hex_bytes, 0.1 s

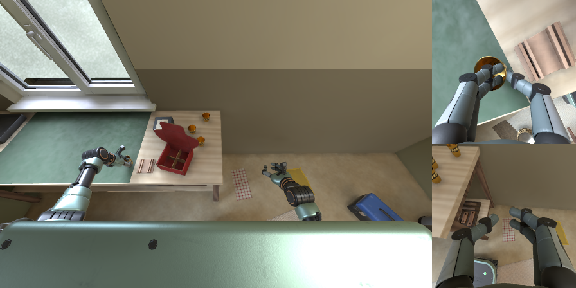R 281 697 297, -11 64 76, 99 0 15, 18, tips 0 -18 146, 12 17 146, -12 17 146. L -523 786 366, 0 94 33, 85 17 -50, 0, tips 0 9 144, 12 -8 147, -12 -8 146. Base. Head 0 57. Camera 847, 0 85 53, 100 0 0

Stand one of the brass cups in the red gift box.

800800800800800800DA68008008008008008008008008008247EF785800800800FFF800800800800800800800800800800800800800800
